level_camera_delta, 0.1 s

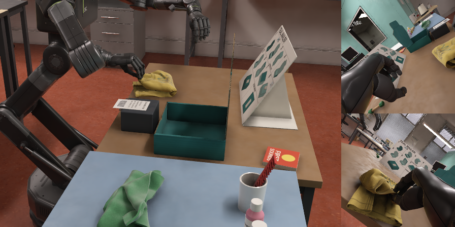R -110 627 1681, 59 81 4, 81 -59 6, 0, tips 14 41 123, 21 53 125, 4 53 124, -13 49 122, -28 51 109. L 131 536 1917, 9 87 -49, -16 50 85, 30, tips 15 -24 125, 21 -69 125, 4 -69 125, -12 -69 121, -27 -72 110. Base. Camera 1468, 1 43 90, 100 -3 0

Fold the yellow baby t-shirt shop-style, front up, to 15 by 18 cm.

R495510499500500497500t501506498i500495498m500500500r500500500l500501500 L500500500t500501500i500500500m500501500r500500500l499501500 B500500500
